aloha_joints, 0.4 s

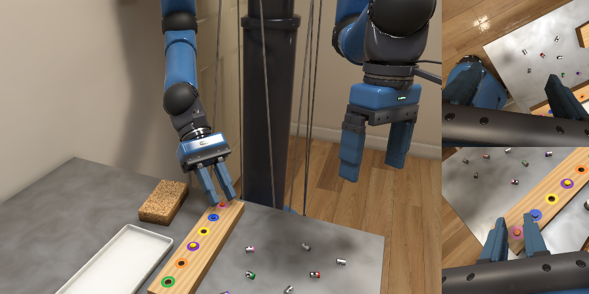R joints -19 -11 90 33 -35 137, 463 -8 44, 57 53 -63, 68 -73 0, 26. L joints 4 7 109 1 -106 -139, 500 241 171, 17 0 -99, 69 -71 12, 94. Torso joints 780. Camera 995 141 464, -84 -23 -49, -25 97 -3
[0.067, 0.120, 1.896, 0.012, -1.845, -2.428, 1.00, -0.337, -0.192, 1.575, 0.569, -0.616, 2.393, 0.27, 0.780]

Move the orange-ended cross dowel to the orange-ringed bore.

[0.067, 0.121, 1.895, 0.012, -1.844, -2.428, 1.00, -0.337, -0.191, 1.566, 0.576, -0.610, 2.385, 0.08, 0.780]
